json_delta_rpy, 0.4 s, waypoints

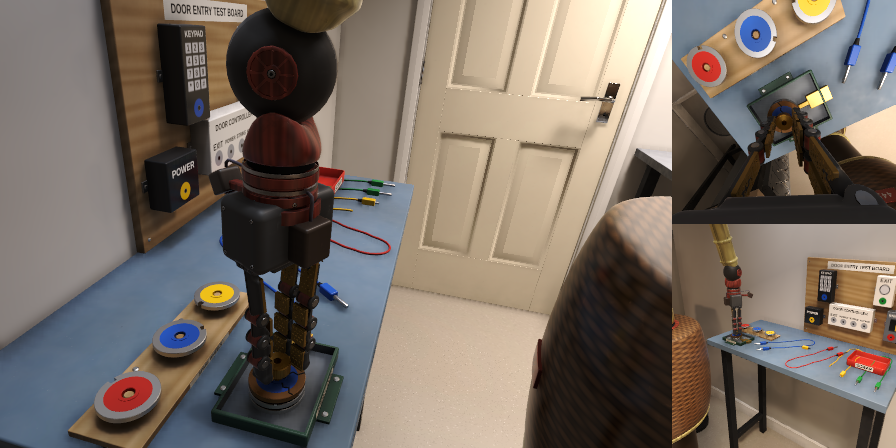R 457 158 59, 0 0 -100, -28 -96 0, 26. Camera 286 455 372, 33 -84 -43, -91 -40 7

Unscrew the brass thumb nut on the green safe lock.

{"arm": {"position": {"x": 0.2, "y": 0.1, "z": -0.5}, "rotation": {"roll": -0.1, "pitch": 0.0, "yaw": 23.4}, "grip": 0.31}}
